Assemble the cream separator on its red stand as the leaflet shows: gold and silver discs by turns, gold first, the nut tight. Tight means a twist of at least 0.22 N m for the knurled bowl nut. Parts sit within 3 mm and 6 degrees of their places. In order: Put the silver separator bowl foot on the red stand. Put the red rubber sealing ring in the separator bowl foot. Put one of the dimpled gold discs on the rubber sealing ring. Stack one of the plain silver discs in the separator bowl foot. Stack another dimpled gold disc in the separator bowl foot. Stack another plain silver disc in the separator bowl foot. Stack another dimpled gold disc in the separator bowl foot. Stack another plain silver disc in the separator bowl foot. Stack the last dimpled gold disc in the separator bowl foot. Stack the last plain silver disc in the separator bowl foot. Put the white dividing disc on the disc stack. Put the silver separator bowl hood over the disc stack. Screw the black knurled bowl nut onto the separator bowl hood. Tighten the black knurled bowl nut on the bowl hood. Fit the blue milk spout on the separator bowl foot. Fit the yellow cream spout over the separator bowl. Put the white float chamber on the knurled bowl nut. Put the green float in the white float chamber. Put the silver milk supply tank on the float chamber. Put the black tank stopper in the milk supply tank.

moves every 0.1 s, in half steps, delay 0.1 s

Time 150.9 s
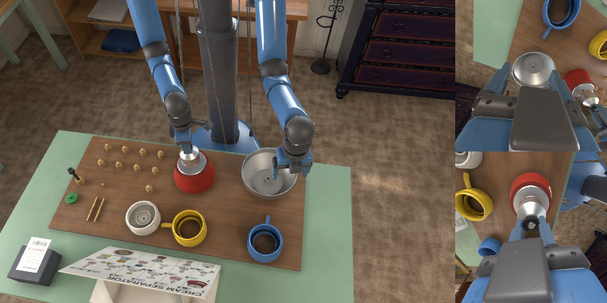C557 R450747413500600500505500600033e423701488 L535731375500600500400500493083e525694452

R500500500500606500500
R498500501500598500500
R499500503500560500500
R501500502500520500500
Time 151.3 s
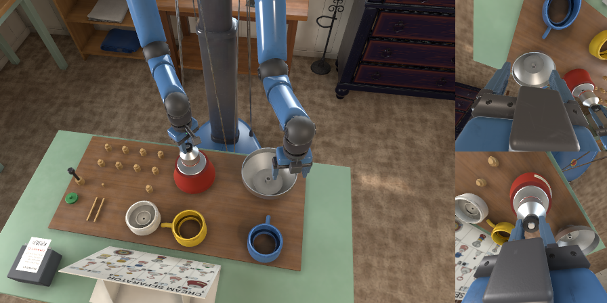C557 R450747413500600500578500563033e423701488 L535731375500600500400500493083e525694452

R500500500500504500500
hold
R498500501500500500514
R500500500500500500511
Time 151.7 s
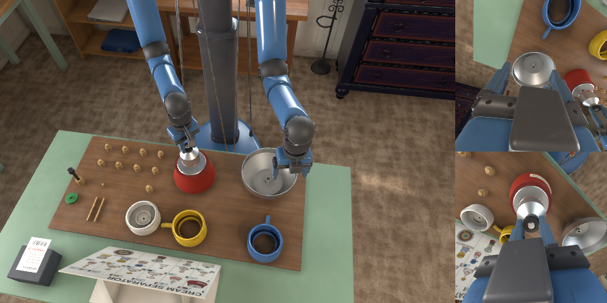C557 R450747413500600500580500560033e423701488 L535731375500600500400500493083e525694452

hold
hold
R501498502500492500500
R501498502500454500500
